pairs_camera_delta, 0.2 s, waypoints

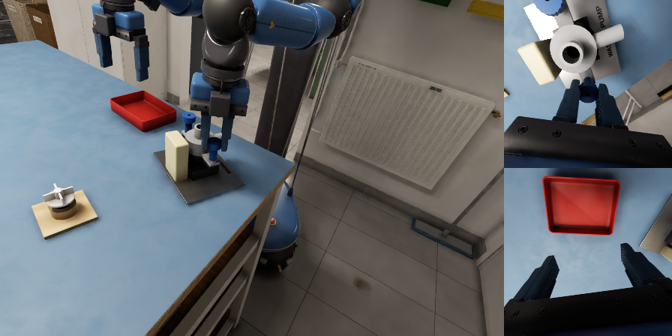R -294 -230 650, -17 77 61, 90 38 -23, 94. L -72 -51 544, -17 78 61, 98 9 17, 27. Base. Camera 418, 17 -78 -61

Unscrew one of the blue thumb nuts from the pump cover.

R: position x=+0 y=-1 z=+0 | L: position x=+0 y=-2 z=+0 rotation rx=+5.0 ry=-22.1 rz=-17.3 grip=-9
